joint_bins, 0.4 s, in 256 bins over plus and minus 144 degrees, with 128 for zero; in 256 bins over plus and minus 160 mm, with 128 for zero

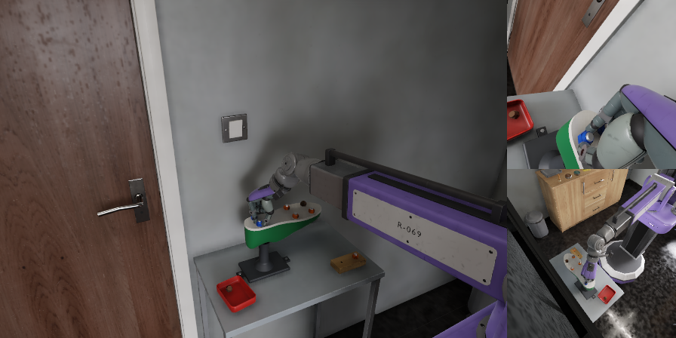R joints -4 85 98 22 -55 -38, 708 116 205, -1 -1 -100, 82 57 -1, 0, tips 15 34 121, 16 62 122, 7 34 81, -8 30 73, -17 31 65. Torso joints 694. Base. Camera -52 488 755, 83 -39 -41, -43 -90 -2

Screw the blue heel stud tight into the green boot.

121 128 121 96 128 183 0 128 128 128 128 127 127 128 127 124 128 127 125 128 127 125 128 128 128 128
